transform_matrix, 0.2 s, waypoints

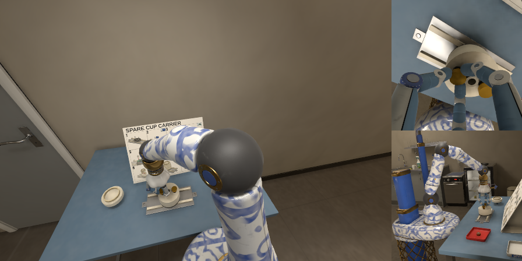R 373 241 91, -1 0 -100, 6 -100 0, 19, tips 0 -16 146, 19 4 146, -10 13 146. Base. Camera 26 139 678, 79 -11 -60, -14 -99 0
matrix: 0.998 0.061 -0.006 0.373 0.061 -0.998 0.002 0.241 -0.005 -0.002 -1.000 0.091; gripper: 0.019; thumb: 0.000 -0.016 0.146; index: 0.019 0.004 0.146; middle: -0.010 0.013 0.146
base: 0.000 0.000 0.000

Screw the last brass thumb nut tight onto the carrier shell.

matrix: 0.976 -0.219 -0.004 0.375 -0.219 -0.976 0.004 0.240 -0.005 -0.003 -1.000 0.093; gripper: 0.022; thumb: 0.000 0.012 0.127; index: -0.023 -0.006 0.116; middle: 0.017 -0.017 0.116
